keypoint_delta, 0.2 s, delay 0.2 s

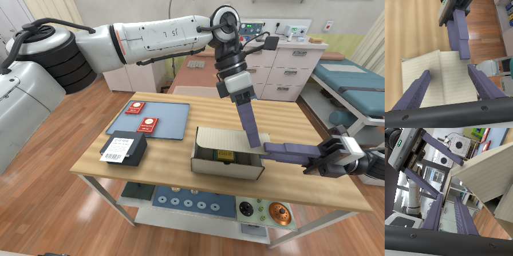R 192 296 229, -99 0 14, 2 98 17, 26. L 158 276 276, 38 87 -31, -14 -28 -95, 84. Base. Head 11 43. Camera 1267, 0 68 73, 100 0 0

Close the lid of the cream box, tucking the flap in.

R554501509499516502502507499 L500500500 B500500500 E499500
